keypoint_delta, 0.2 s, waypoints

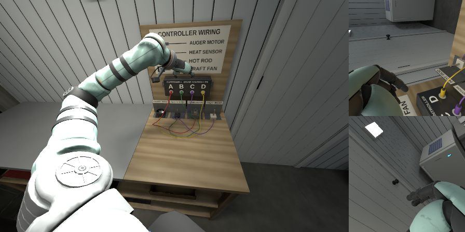R 497 93 32, 2 12 99, 97 25 -5, 81, tips 13 -10 103, 18 89 104, 3 90 105. L 34 210 518, 7 70 71, -100 0 10, 41, tips 13 -3 104, 13 -75 105, 5 -36 62. Base. Head 36 37. Camera 558, -3 65 76, 100 5 0

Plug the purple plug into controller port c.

R500500500 L497492497504501498495501499t500500500i500500500m500500500 B500500500 E499500
